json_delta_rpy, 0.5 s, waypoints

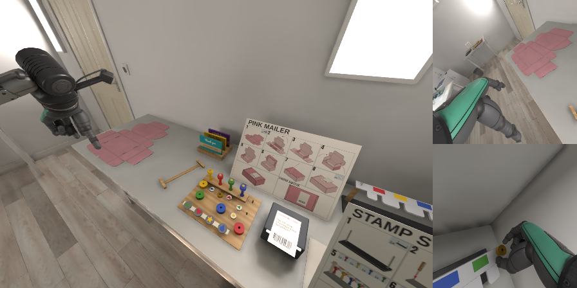R 453 -717 131, 1 0 -100, 26 -97 0, 19, tips 15 23 125, 16 70 125, 6 44 74, -10 40 65, -21 40 59. L 426 452 328, 1 0 -100, -42 -91 -1, 96, tips 15 12 123, 24 -106 124, 6 -107 125, -10 -40 66, -21 -39 59. Base. Head 9 31. Camera 121 13 569, 80 13 -58, 15 -99 -1

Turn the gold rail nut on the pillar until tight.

{"right": {"position": {"x": 0.3, "y": 0.4, "z": 0.2}, "rotation": {"roll": -0.9, "pitch": -0.3, "yaw": 40.7}, "thumb": {"thumb_x": 0.6, "thumb_y": 0.7, "thumb_z": 0.0}, "index": {"index_x": -0.1, "index_y": -0.4, "index_z": -0.1}, "middle": {"middle_x": 0.0, "middle_y": -0.1, "middle_z": 0.9}, "ring": {"ring_x": 0.0, "ring_y": 0.0, "ring_z": 0.1}, "little": {"little_x": 0.4, "little_y": 0.1, "little_z": 0.4}}, "left": {"position": {"x": 0.3, "y": 0.6, "z": 0.2}, "thumb": {"thumb_x": 1.8, "thumb_y": -0.3, "thumb_z": -0.4}, "index": {"index_x": 0.1, "index_y": 0.0, "index_z": 0.1}, "middle": {"middle_x": -0.8, "middle_y": 0.4, "middle_z": -0.1}, "ring": {"ring_x": 0.0, "ring_y": -0.1, "ring_z": 0.2}, "little": {"little_x": 0.3, "little_y": 0.0, "little_z": 0.0}}, "base": {"forward": 0.0, "left": 0.1, "turn_left": 0.0}, "head": {"pan": -0.1, "tilt": 0.0}}
